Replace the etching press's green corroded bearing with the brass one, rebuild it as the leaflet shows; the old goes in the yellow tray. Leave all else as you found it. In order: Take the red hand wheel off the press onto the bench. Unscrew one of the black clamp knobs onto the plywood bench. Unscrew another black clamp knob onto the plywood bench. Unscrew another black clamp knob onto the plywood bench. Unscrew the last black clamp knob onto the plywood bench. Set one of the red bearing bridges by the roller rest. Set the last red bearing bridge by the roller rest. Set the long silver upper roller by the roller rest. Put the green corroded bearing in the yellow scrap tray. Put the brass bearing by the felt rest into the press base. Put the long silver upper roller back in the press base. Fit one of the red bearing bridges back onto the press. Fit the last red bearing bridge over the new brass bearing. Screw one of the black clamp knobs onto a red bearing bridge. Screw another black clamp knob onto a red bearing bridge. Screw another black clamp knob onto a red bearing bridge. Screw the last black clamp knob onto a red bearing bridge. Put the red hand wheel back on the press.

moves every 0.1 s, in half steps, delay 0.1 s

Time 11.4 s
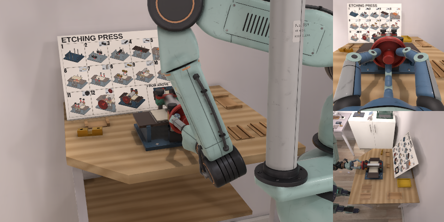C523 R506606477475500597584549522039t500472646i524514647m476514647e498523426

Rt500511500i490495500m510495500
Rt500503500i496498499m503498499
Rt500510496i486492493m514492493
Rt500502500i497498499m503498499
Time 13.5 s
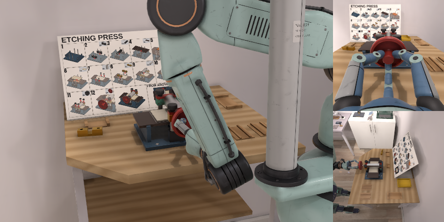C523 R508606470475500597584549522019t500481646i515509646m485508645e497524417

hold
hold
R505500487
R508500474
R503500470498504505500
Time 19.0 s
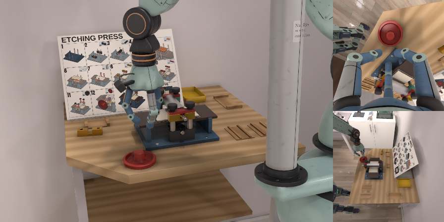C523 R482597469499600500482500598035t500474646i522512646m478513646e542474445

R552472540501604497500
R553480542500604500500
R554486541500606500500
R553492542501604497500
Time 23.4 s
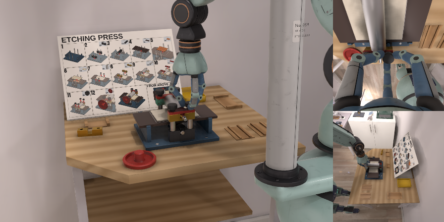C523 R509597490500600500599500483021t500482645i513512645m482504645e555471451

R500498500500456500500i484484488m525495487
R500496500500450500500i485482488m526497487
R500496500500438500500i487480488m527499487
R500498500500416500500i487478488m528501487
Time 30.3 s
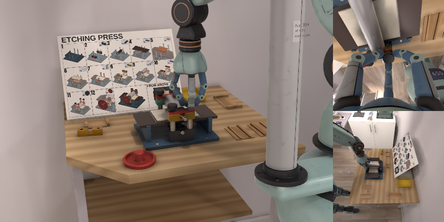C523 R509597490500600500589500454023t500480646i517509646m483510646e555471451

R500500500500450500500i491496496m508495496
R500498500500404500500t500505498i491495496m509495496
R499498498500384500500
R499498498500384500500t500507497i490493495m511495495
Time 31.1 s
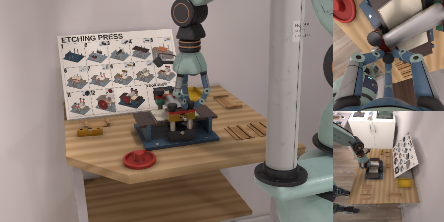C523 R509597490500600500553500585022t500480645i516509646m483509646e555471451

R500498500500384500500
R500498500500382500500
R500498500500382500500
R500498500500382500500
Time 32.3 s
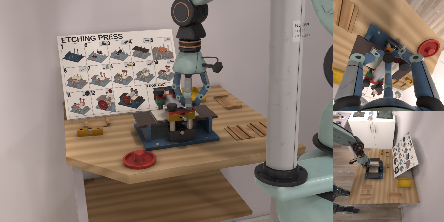C523 R509597490500600500422500437022t500480645i516509646m483509646e555471451

R500498500500382500500m513495494
R500498500500384500500
R498498501500382500500
R498498501500382500500t500506498i491495496m510496496
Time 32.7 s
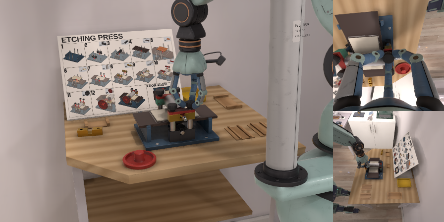C523 R509597490500600500489500401022t500480645i517509646m484509646e555471451

R500498500500382500500t500502500i496498499m503498499
R500498500500390500500t500499500i501500500m499500500
R500500500498430501500t500497500i502501500m497501500
Rt500495499i504502499m496502499
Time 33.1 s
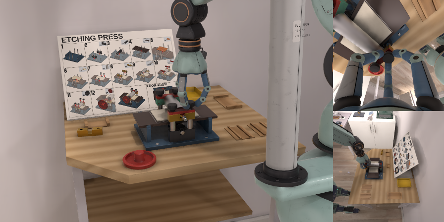C523 R509597490500600500559500419026t500478646i518510647m482509646e555471451

R500500500500496500500m497502500
Rt500499500i504502500m497502500
R500500500500508500500t500499501m497502501
R500496500500550500500t500499501i502502500
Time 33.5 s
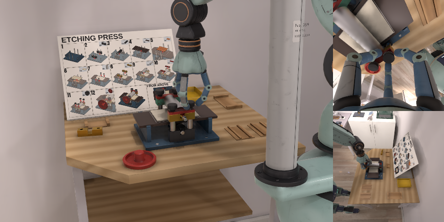C523 R509596490500600500554500416035t500475646i522512646m478512646e555471451

R500494500500596500500
R500494500502616499500i501501500m499501500
R500498500502618499500t500499500
R500500500500618500500
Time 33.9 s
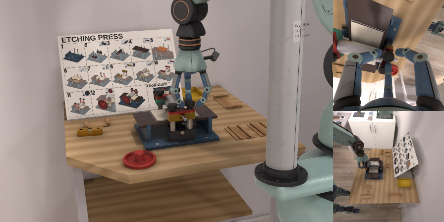C523 R509596490500600500472500404037t500474646i523513646m478513646e555470450

R500500500500618500500
R500500500500618500500
R500500500500616500500
R500500500500618500500
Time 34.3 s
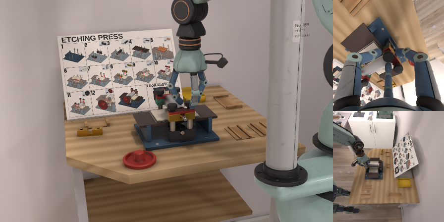C523 R509596490500600500412500452037t500473646i523513646m477513646e556470451

R500500500500618500500
R500500500500616500500
R500500500500618500500
R500500500500618500500
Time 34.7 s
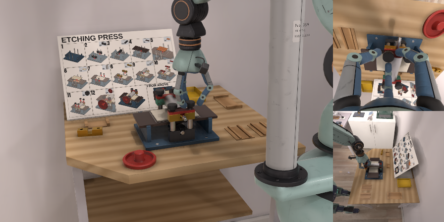C523 R509596490500600500413500549037t500473646i523513646m477513646e556470450

R500500500500618500500
R500500500500618500500
R498500501500616500500
R500500500500616500500
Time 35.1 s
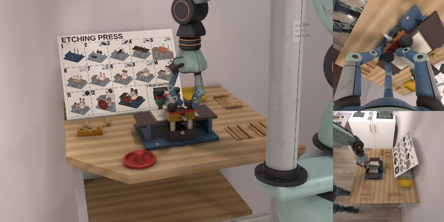C523 R509596490500600500484500599037t500473646i523513646m477513646e555470451

R500500500500618500500
R500500500500620500500
R500500500500618500500
R500500500500616500500
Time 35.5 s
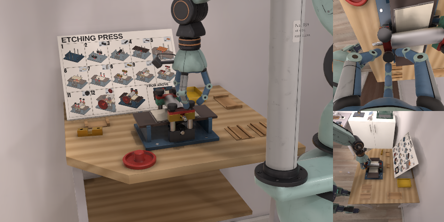C523 R509596490500600500568500574037t500473646i523513646m477513646e555470451

R500500500500618500500
R500502500500618500500
R500504500502616499500t500504500i496498500m504498500
R500504500502616499500
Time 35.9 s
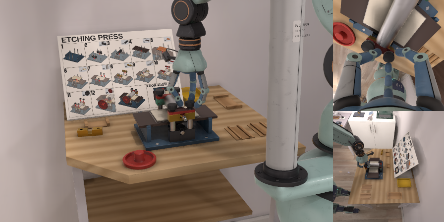C523 R509596490500600500600500493034t500475646i522512646m478512646e555470451

R500504500500610500500t500504500m504498500
R500502500500568500500t500504500i496498500m504498500
R500500500500522500500t500502500i499499500m501500500
Rt500503499i496498498m504498498
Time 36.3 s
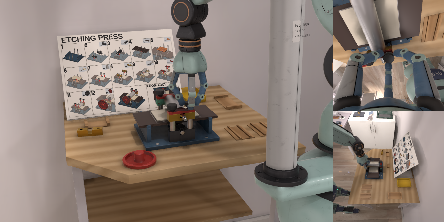C523 R509596490500600500588500453027t500479646i519511647m482511647e555471451

Rt500505498i491495496m509495496
R500500500500492500500t500507497i489494495m511494495
R500500500500450500500t500505498i491495496m508495496
R500500500500406500500m507496497
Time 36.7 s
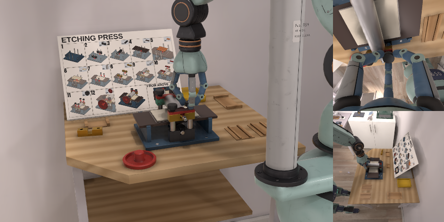C523 R509597490500600500597500478023t500481645i517510646m483509645e555471451

R500500500500386500500t500505498m508496496
R500500500500382500500t500506497i491494495m510496495
R500498500500382500500t500507497i489493495m511495495
R500498500500382500500t500508497m512495495
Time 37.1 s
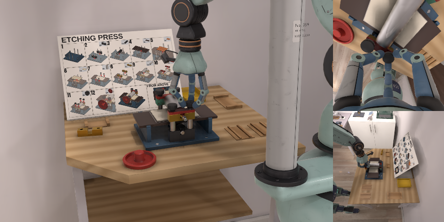C523 R509597490500600500585500553023t500481645i517510645m483509645e555471451

R500500500498382501500
R500498500498382501500
R500498500500380500500i489493494m512495494
R500500500500380500500
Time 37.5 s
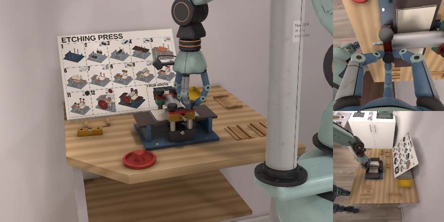C523 R509596490500600500500500600022t500481646i517510646m483509646e555471451

R500500500500384500500
R500498500500382500500
R500498500500382500500
R500500500500384500500
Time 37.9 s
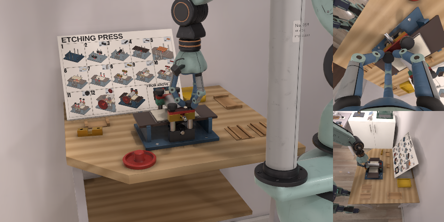C523 R509596490500600500429500571022t500481646i517510646m483509645e555471451

R500500500500382500500
R500498500500380500500
R500498500500382500500
R500500500500384500500
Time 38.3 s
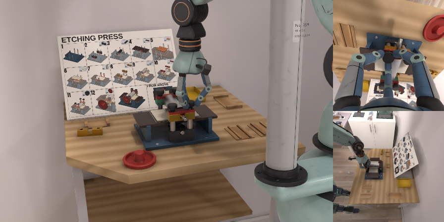C523 R509596490500600500401500489022t500481646i517510646m483509645e555471451

R500500500500380500500
R500498500500382500500
R500498500500382500500i490492494m512496494
R498500501500382500500
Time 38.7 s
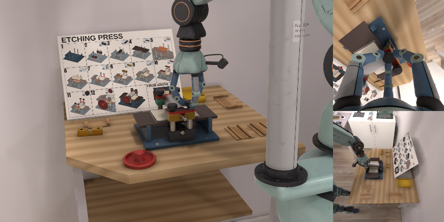C523 R509596490500600500457500410022t500481646i517509646m484509645e555471451

R498500501500382500500
R500498500500382500500t500506497i491495496m509497496
R500498500500382500500t500502499i497498499m502498499
R500500500500390500500t500499500i500501500m499500500
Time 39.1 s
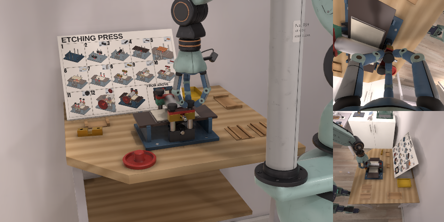C523 R509596490500600500543500410024t500481646i518510646m483510646e555471451

R500500500500432500500t500497500i502501500m497501500
Rt500495500i504502500m496502500
Rm497502500
Ri502501500
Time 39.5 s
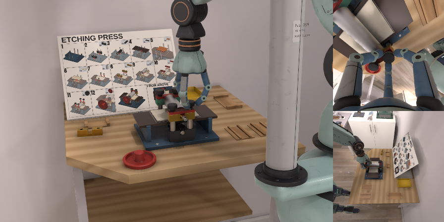C523 R509596490500600500560500420032t500476646i522512646m479511646e555471451

R500498500500508500500t500498500i501501500m498502500
R500496500500550500500t500498501i501501501m498502501
R500494500500594500500
R500494500500614500500
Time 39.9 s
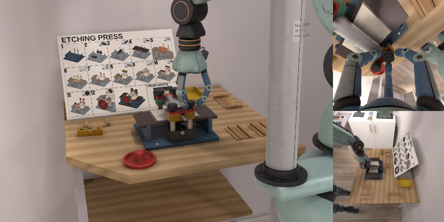C523 R509596490500600500527500404036t500474646i523513647m478513646e555470451

R500498500500618500500i501501500m499500500
R500500500500618500500m499500500
R500500500500618500500
R500500500500618500500
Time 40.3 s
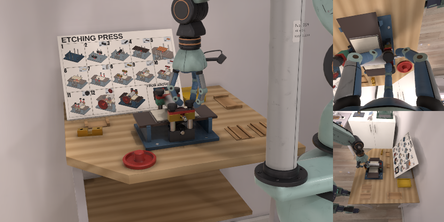C523 R509595490500600500441500419038t500474647i524513647m477513646e556470450

R500500500500618500500
R500500500499616498500
R500500500499616498500
R500500500500618500500
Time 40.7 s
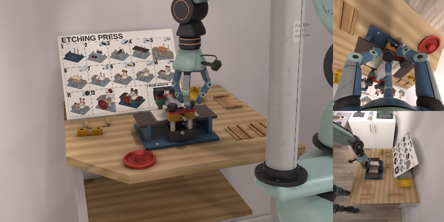C523 R509595490500600500400500507038t500474647i524514647m477513646e556470450

R500500500500618500500
R500500500500616500500
R500500500502616499500
R500500500502618499500
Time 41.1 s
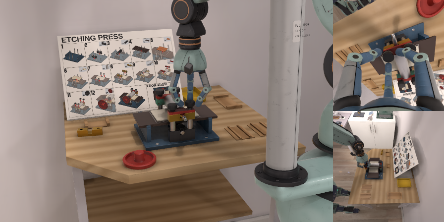C523 R509595490500600500434500575038t500474647i524513647m477513646e556470450

R500500500500618500500
R500500500500616500500
R500500500500616500500
R500500500500618500500
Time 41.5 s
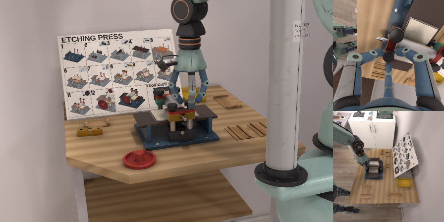C523 R509595490500600500529500596038t500474647i524513647m477513646e556470450

R500500500500618500500
R500500500500618500500
R500500500502618499500
R500502500502618499500
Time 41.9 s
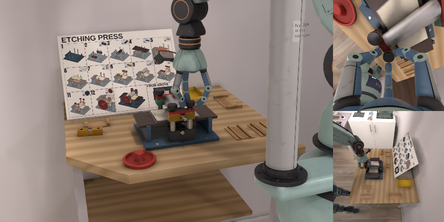C523 R509595490500600500588500547038t500474647i524513647m477513646e556470450

R500504500500618500500t500505500i495497500m504498500
R500504500500618500500
R500504500500608500500t500505500m504498500
R500504500500568500500t500504500i496498500m504498500
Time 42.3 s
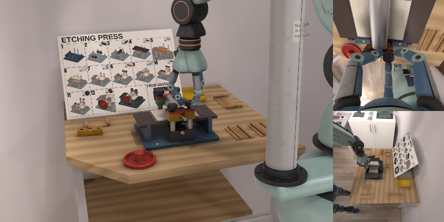C523 R509596490500600500593500462029t500478647i519511647m480512647e555470451

Rt500503499i496498499m503498499
R500500500502504499500t500506498i491495497m508495497
Rt500510496i487493494m512493494
Rt500510496i487492493m513492494
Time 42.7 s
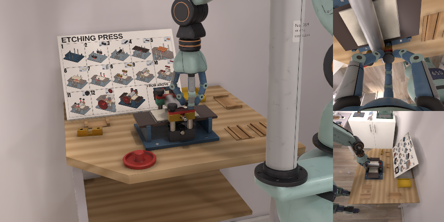C523 R509596490500600500588500453023t500481646i517510647m483510646e555471451

R500498500500490500500
R500498500498450501500m512493494
R500498500498406501500
R500498500500386500500
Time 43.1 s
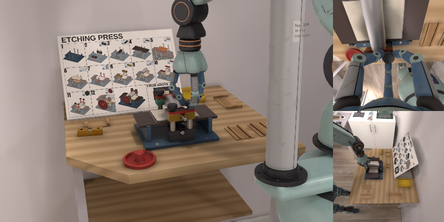C523 R509596490500600500599500488022t500481646i516510646m483509646e555471451

R500498500500382500500
R500498500500382500500
R500498500500382500500
R500498500500382500500
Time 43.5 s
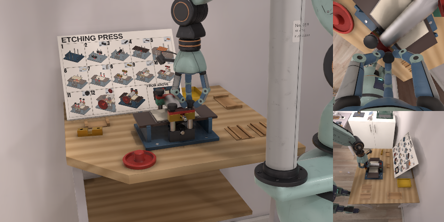C523 R509596490500600500571500571022t500481646i516510646m483509646e555471451

R500498500498384501500
R500498500498382501500
R500498500500382500500m513495494
R500498500500382500500
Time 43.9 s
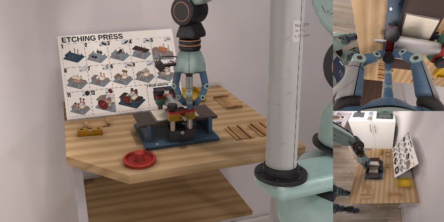C523 R509596490500600500489500599022t500481646i516510646m483509646e555471451

R500498500500382500500
R500498500498382501500
R500498500498382501500
R500498500500382500500
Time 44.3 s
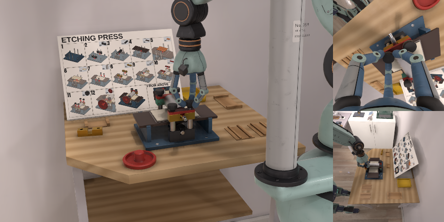C523 R509596490500600500416500554022t500481646i516510646m483510646e555471451

R500498500500382500500
R500498500500382500500i489491494
R500498500500382500500
R500498500500382500500
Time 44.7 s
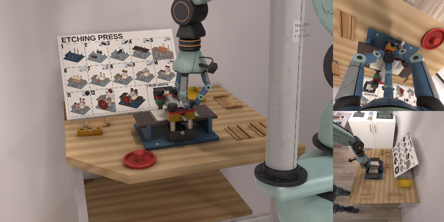C523 R509596490500600500405500467022t500481646i517509646m483510646e555470451

R500498500500380500500
R500498500500382500500
R500498500498382501500
R500498500498382501500
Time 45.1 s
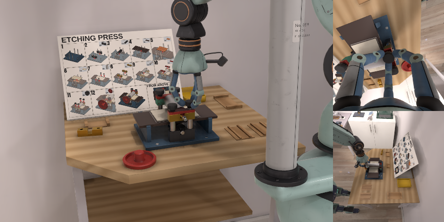C523 R509596490500600500479500402022t500481646i517509646m483510646e555471451

R500498500500382500500t500507497i491494495m509495496
R500498500500384500500t500502499i497498499m503498499
R500498500500390500500t500499500i501500500m499501500
R500498500501432502500t500497500i503501500m497502500
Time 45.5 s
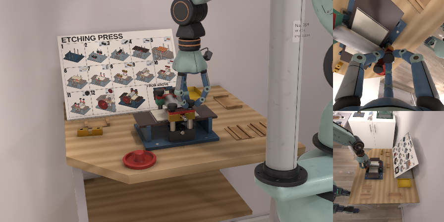C523 R509596490500600500552500414024t500480646i518510647m482510647e555471451

R500500500501476502500t500495500i504502500m496503500
R500500500500496500500t500493500i506503499m495503500
Rt500495500i504503500
Rm498501500
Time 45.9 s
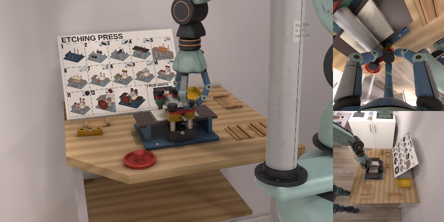C523 R509596490500600500560500420037t500473646i523513646m477513646e555470451

R500500500500508500500
R500496500500550500500
R500494500500594500500
R500494500500614500500
